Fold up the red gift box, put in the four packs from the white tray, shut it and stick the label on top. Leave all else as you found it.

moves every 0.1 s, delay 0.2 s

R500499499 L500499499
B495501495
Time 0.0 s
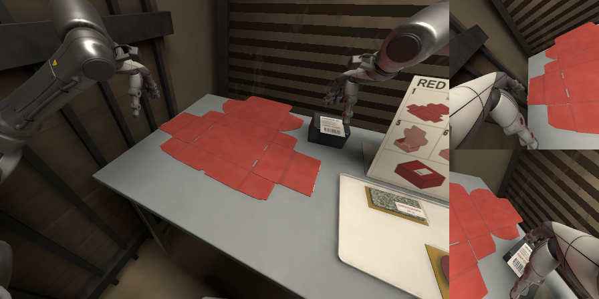C541 R577565366500600500508500600104t509490633i525612635m507613635r489613631e633544282 L433562372500600500491500400104t509510633i525388635m507387635r489387631e367561309 E505541

B482505482
B467511467
B458514458
B457514457
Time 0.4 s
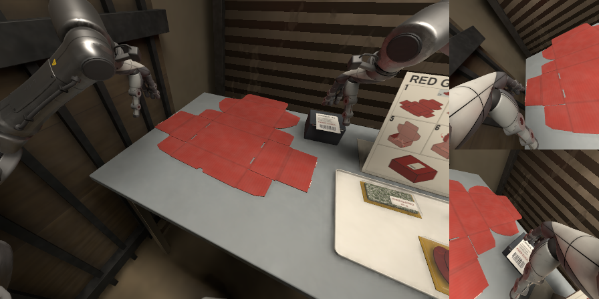C542 R577566365500600499508501600104t509490633i525612635m507613635r489613631e633543280 L433562371500600499491499400104t509510633i525388635m507387635r489387631e367561307 E505541

B464512464
B478507478
B494503488
B503504481
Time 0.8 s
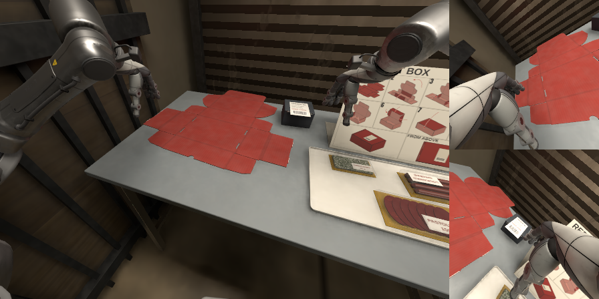C541 R578565366500600501508499600104t509490633i525612635m507613635r489613631e633544284 L433561372500600500491500400104t509510633i525388635m507387635r489387631e368561311 E505541

B507509464
B508512449
B509514442
B508513443
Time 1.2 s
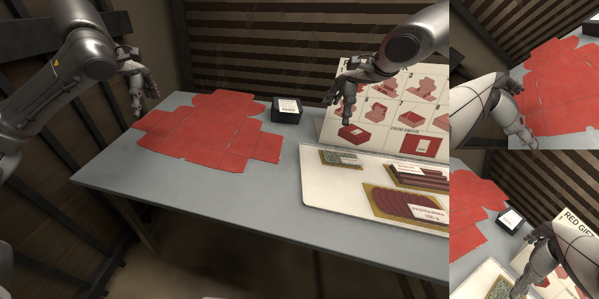C541 R577565366500600500508500600104t509490633i525612635m507613635r489613631e633544282 L433562372500600500491500400104t509510633i525388635m507387635r489387631e367561308 E505541

B507511452
B504507468
hold
hold
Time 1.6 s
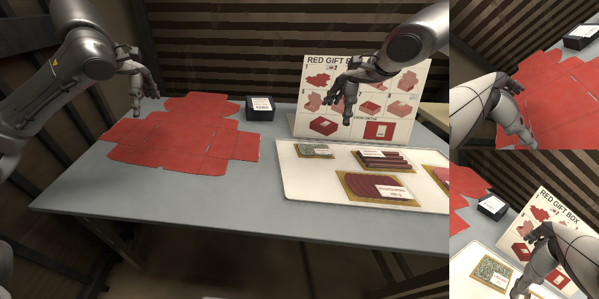C541 R577565366500600500508500600104t509490633i525612635m507613635r489613631e633544281 L433562372500600500491500400104t509510633i525388635m507387635r489387631e367561308 E505541

hold
hold
hold
R500498499 L500498499
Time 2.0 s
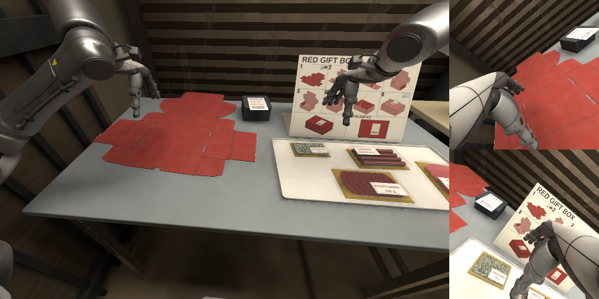C541 R577565366500600500508500600104t509490633i525612635m507613635r489613631e633544282 L433562372500600500491500400104t509510633i525388635m507387635r489387631e367561309 E505541

R500494498e499497502 L500495498e501497501
R500490499e499492502 L500490499e501492501
R500487499e499488502 L499486499e501488501
R500484499e499485502 L499483499e501485501
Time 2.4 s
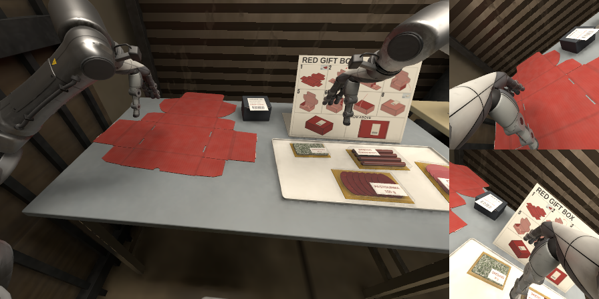C541 R577565366500600500508500600104t509490633i525612635m507613635r489613631e633544282 L433562372500600500491500400104t509510633i525388635m507387635r489387631e367561309 E505541

R499479499e499482502 L500480499e501481501
R499475499e499479502 L500476499e502478502
R500472499e498477502 L500473498e502476502
R500477499e499480502 L500476499e502480502
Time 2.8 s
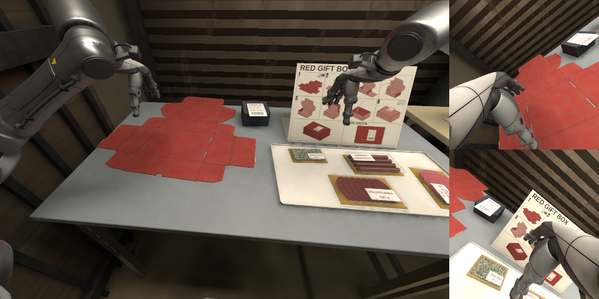C541 R577564366500600500508500600104t509490633i525612635m507613635r489613631e633544282 L433561372500600500491500400104t509510633i525388635m507387635r489387631e367561309 E505541

R500479499e499482502 L500478499e502481502
R500479499e499482502 L500479499e501481501
R500479499e499482502 L500480499e501481501
R500479498e499481502 L500480499e501481501
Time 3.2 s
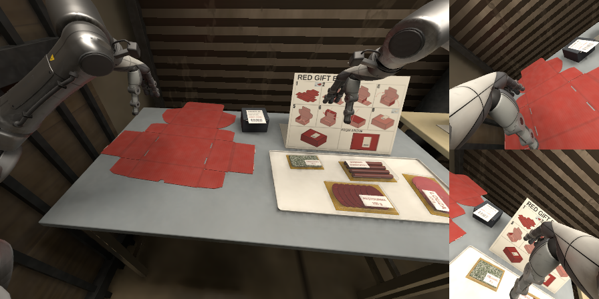C541 R577563366500600500508500600104t509490633i525612635m507613635r489613631e633543282 L433560371500600500491500400104t509510633i525388635m507387635r489387631e368560309 E505541

R500480498e499481501 L500480499e501481500
R500477499e499479502 L499477499e501479501
R499478499e499479502 L499477498e501479501
R499479499e499480502 L500478498e501480501
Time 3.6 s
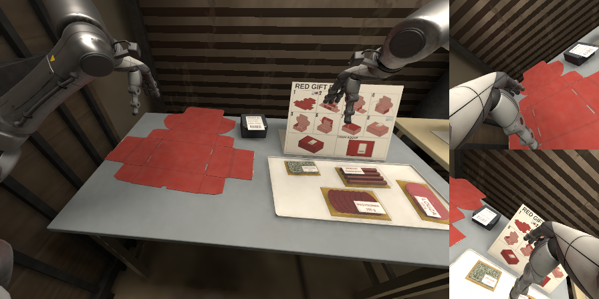C541 R578563365500600500508500600104t509490633i525612635m507613635r489613631e633543282 L433560372500600500491500400104t509510633i525388635m507387635r489387631e368560309 E505541

R500478499e499480502 L500478499e501480501
R500476499e499479502 L500477499e502479502
R500477499e499479502 L500478499e501479501
R500477499e499479502 L500477499e501479501
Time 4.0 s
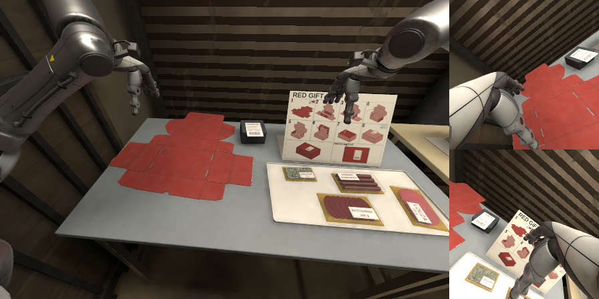C541 R577563366500600500508500600104t509490633i525612635m507613635r489613631e633543282 L433560371500600500491500400104t509510633i525388635m507387635r489387631e368560309 E505541

R500477499e499479502 L500477499e501478501
R499476498e499479502 L500476498e501478501
R499476498e499479502 L499476498e501478501
R500477499e499479502 L499477499e502479501
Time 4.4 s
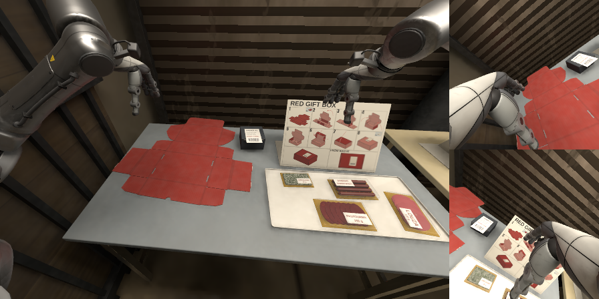C541 R577563365500600500508500600104t509490633i525612635m507613635r489613631e633543282 L433560371500600500491500400104t509510633i525388635m507387635r489387631e368560309 E505541

R500478499e499479502 L500478499e502479501
R500477499e499478502 L500477499e502478501
R500476499e499478502 L500476499e501478501
R500476498e499478502 L500476498e501478501
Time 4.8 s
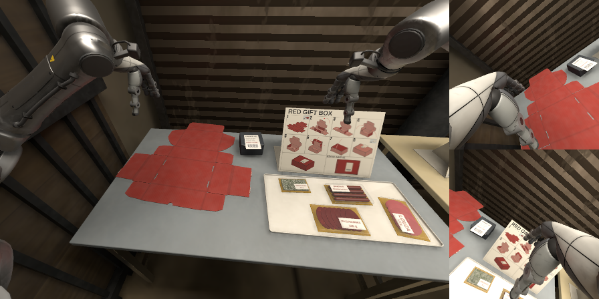C541 R577564365500600500508500600104t509490633i525612635m507613635r489613631e633543282 L433560371500600500491500400104t509510633i525388635m507387635r489387631e368560309 E505541

R500475498e499478502 L500475498e502477502
R500476499e499478502 L499476499e501478501
R499476499e498478502 L500477499e502478501
R499478499e499479502 L500478499e501479501
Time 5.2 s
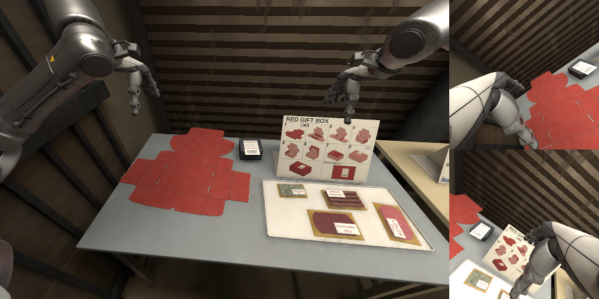C541 R578564365500600500508500600104t509490633i525612635m507613635r489613631e633543282 L433560371500600500491500400104t509510633i525388635m507387635r489387631e368560309 E505541

R500481499e499481502 L500481498e501481501
R500485498e500484501 L499485498e500485500
R500489498e499490502 L499489499e501490500
R499493499e500495501 L500492499e501494501
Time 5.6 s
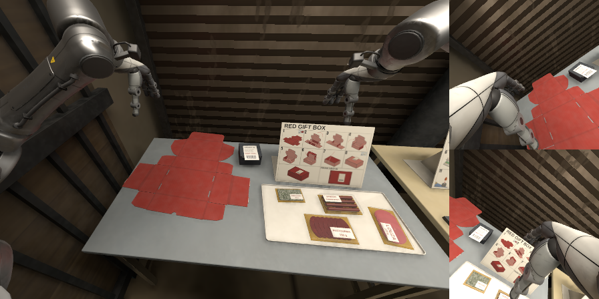C541 R577565365500600500508500600104t509490633i525612635m507613635r489613631e633543281 L433561371500600500491500400104t509510633i525388635m507387635r489387631e367561308 E505541

R499497499
hold
hold
hold
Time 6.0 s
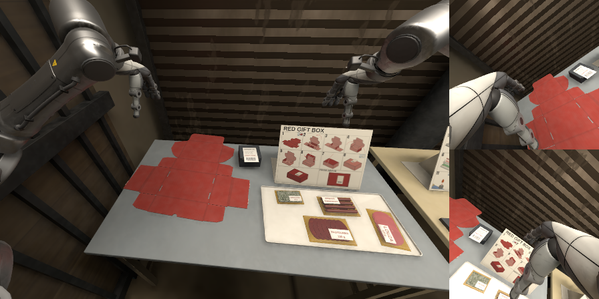C541 R577565365500600500508500600104t509490633i525612635m507613635r489613631e633544281 L433562371500600500491500400104t509510633i525388635m507387635r489387631e367561308 E505541

L499499498
Li499500500m500504500
Li497500500m499525496r499517501
Li494500500m499554477r499546491
R500499499 Li493500500m500555459r500565460
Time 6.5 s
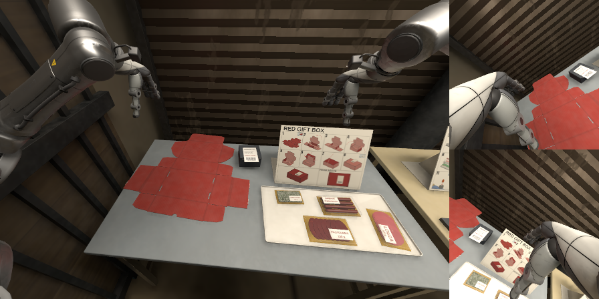C541 R577565365500600500508500600104t509490633i525612635m507613635r489613631e633544281 L433562371500600500491500400104t509510633i524387635m506391635r489388631e367561308 E505541

Lm501532455r501547443
Lm501511474r502518455
Lm501503490
Lm500501494r500500494
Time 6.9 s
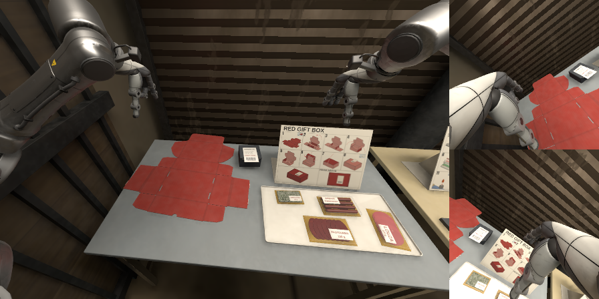C541 R577565365500600500508500600104t509490633i525612635m507613635r489613631e633544281 L433562371500600500491500400074t509510633i517389635m506451589r488457583e367561308 E505541

Lr500500498
Ri499500500m500496500 Lm500500497
Ri497500500m499475496r499483501
Ri494500500m499446477r499454491
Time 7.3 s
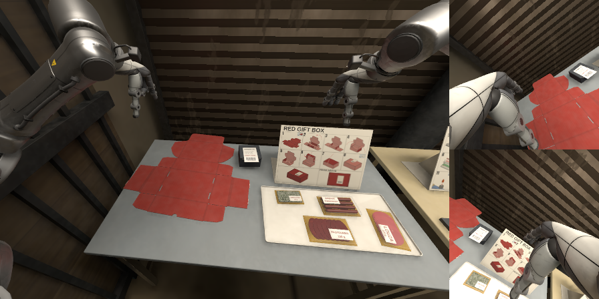C541 R577565365500600500508500600104t509490633i525612635m507613635r489613631e633544281 L433562371500600500491500400073t509510633i517389635m506453581r489457571e367561308 E505541

Ri493500499m500445459r500435460
Rm501468455r501453443
Rm501489473r502482455
Rm501497490
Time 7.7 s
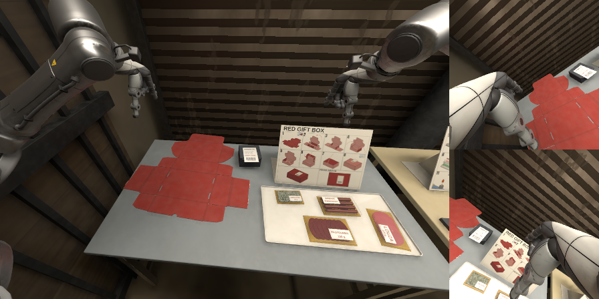C541 R577565365500600500508500600076t509490633i518612634m506552602r488550605e633544281 L433562371500600500491500400073t509510633i517389635m507453580r489457571e367561308 E505541

Rm500498494r500500494
Rr500500498
Rm500500497
hold
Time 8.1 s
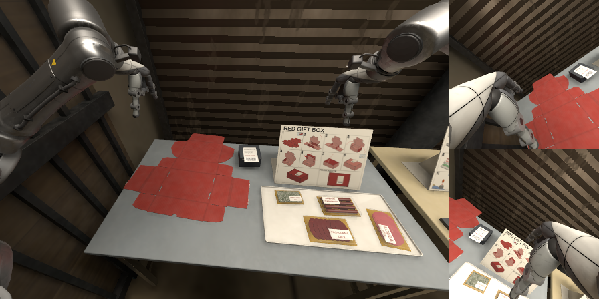C541 R577565365500600500508500600073t509490633i517612634m507547582r489543572e633544281 L433562371500600500491500400073t509510633i517389635m507453580r489457571e367561308 E505541

R498499499500500501500
R493501499500500504500
R484504499500501510500
R474507500500501516500e498509504
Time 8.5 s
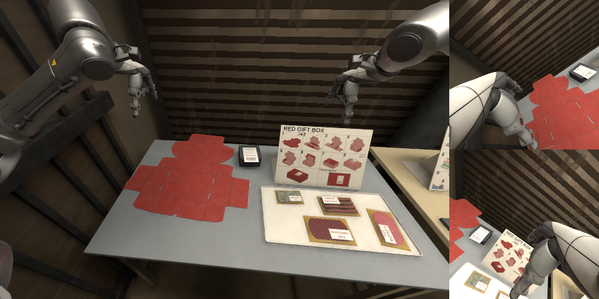C541 R576565366498600500508500600073t509490633i517612634m507547580r489543571e633544282 L433562371500600500491500400073t509510633i517389635m507453580r489457571e367561308 E505541

R465507500498502523500e498511504
R457505498497504530500e497518506
R450502497494506537500e498524504
R446497497491508543500e497526504
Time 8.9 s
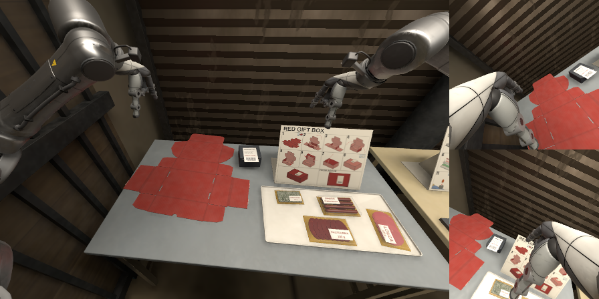C541 R561568366467594498511506599073t509490633i517612634m507547580r489543571e633549283 L433562371500600500491500400073t509510633i517389635m507453580r489457571e367561308 E505541

R446488497486511549500e496529504
R451479499481514556500e496534502
R461471504475517562500e495540500
R477466512468520566500e494542498
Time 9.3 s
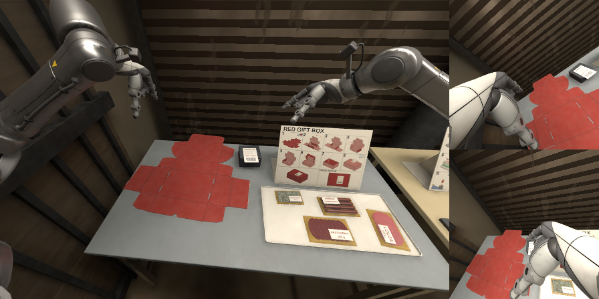C541 R536562365414550494513534593073t509490633i517612634m507547580r489543571e631560284 L433562371500600500491500400073t509510633i517389635m507453580r489457571e367561308 E505541

R497465521461521569500e493543496
R515472531457521572500e491545495
R519486535457518571500e485549498
R509503533459514566500e476552504
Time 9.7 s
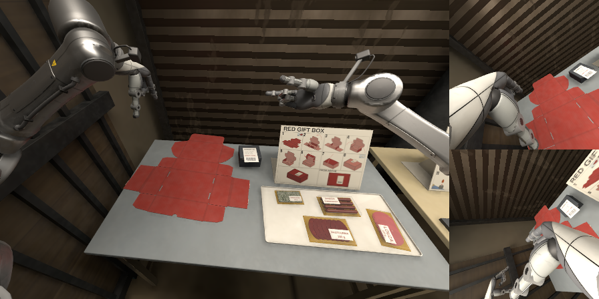C541 R533544375411459521479576561073t509490633i517612634m507547580r489543571e629577282 L433562371500600500491500400073t509510633i517389635m507453580r489457571e367561308 E505541

R497522530461511560500e468552509
R489543528459511555500e464551509
R484566525454512550500e460549507
R477584517449512546500e458546505
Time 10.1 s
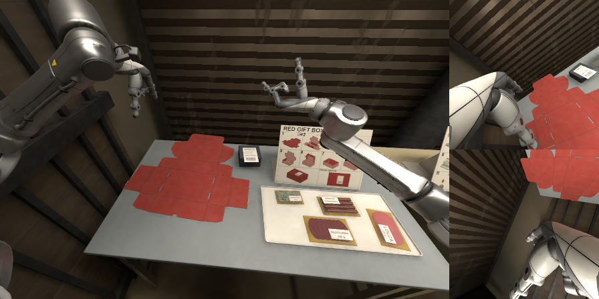C541 R536551391474432569423558527073t509490633i517612634m507547580r489543571e618596284 L433562371500600500491500400073t509510633i517389635m507453580r489457571e367561308 E505541

R473600511444512544500
R477603509442515545500e457534507
R483595507444519545500e459525509
R484582501450521542500e463517509
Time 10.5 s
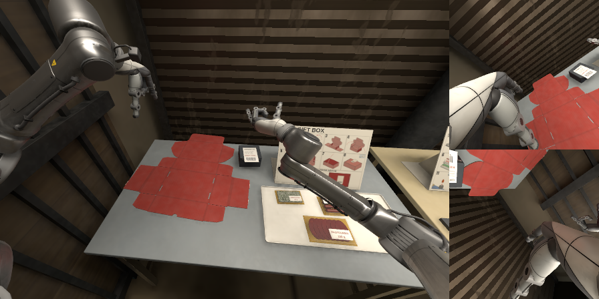C541 R529593399516500599402511516073t509490633i517612634m507547580r489543571e601614286 L433562371500600500491500400073t509510633i517389635m507453580r489457571e367561308 E505541

R481573493454522538500e465513509
R477565485458522534500e467511508
R475556480462521529500e469509507
R475547477465519523500e472507506
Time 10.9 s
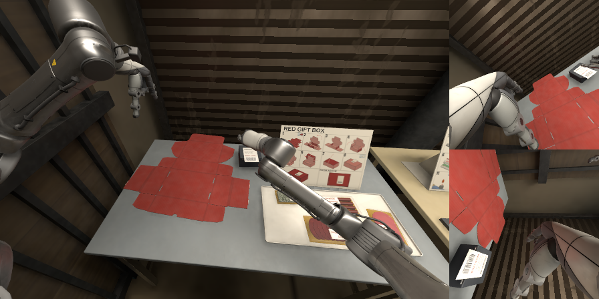C541 R521629396522572566416479550073t509490633i517612634m507547580r489543571e587621288 L433562371500600500491500400073t509510633i517389635m507453580r489457571e367561308 E505541

R475539475469518519500e474506505
R477531476474516515500e478504504
R481524479478514512500e482503504
R485517482482511509500e485502503
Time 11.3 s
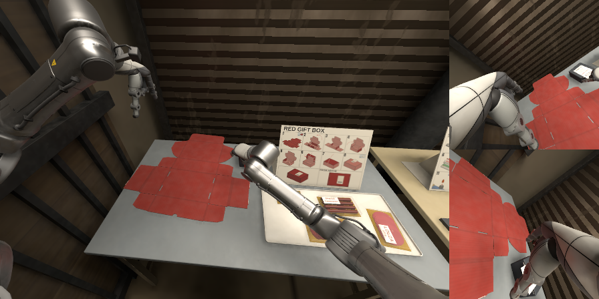C541 R510648385508597523439487578073t509490633i517612634m507547580r489543571e576624289 L433562371500600500491500400073t509510633i517389635m507453580r489457571e368561308 E505541

R489511486487508506500e488501503
R493506491492505503500e492500502
R497503495e496499502
hold
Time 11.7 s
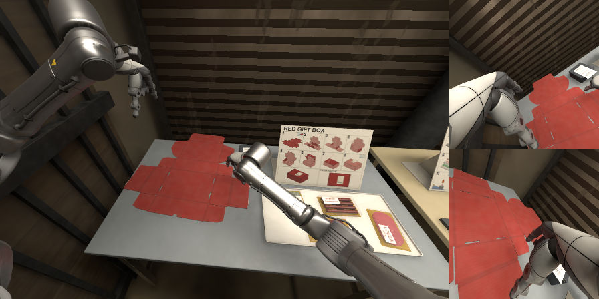C541 R504654378500600502451498587073t509490633i517612634m507547580r489543571e572625290 L433562371500600500491500400073t509510633i517389635m507453580r489457571e368561308 E505541

hold
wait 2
R501498499
R502498498
R502498498
